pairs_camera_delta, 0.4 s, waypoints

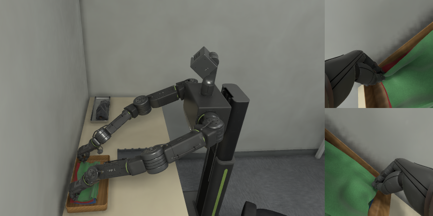R -444 301 1383, -17 85 49, -97 -8 -21, 0, tips 10 38 103, 18 35 103, 3 45 106, -10 45 102, -24 45 93. L -416 423 1194, -15 82 56, 98 5 19, 0, tips 13 -36 105, 18 -42 105, 3 -36 104, -11 -38 102, -23 -40 92. Base. Camera 1069, 7 -85 -52

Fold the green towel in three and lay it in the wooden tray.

R: position x=+0 y=+1 z=-1 rotation rx=-0.1 ry=+0.0 rz=+0.1 grip=+8 thumb thumb_x=-2 thumb_y=-20 thumb_z=+1 index index_x=-2 index_y=-10 index_z=-5 middle middle_x=+1 middle_y=+9 middle_z=-1 ring ring_x=+0 ring_y=+9 ring_z=-1 little little_x=+0 little_y=+10 little_z=+0 | L: position x=-1 y=+0 z=+0 rotation rx=+0.0 ry=+0.1 rz=-0.1 thumb thumb_x=+3 thumb_y=-28 thumb_z=-15 index index_x=-3 index_y=+17 index_z=-8 middle middle_x=+2 middle_y=+6 middle_z=-3 ring ring_x=+0 ring_y=+0 ring_z=+0 little little_x=+0 little_y=-1 little_z=+0 | base forward=+0 left=+0 turn_left=+0.0
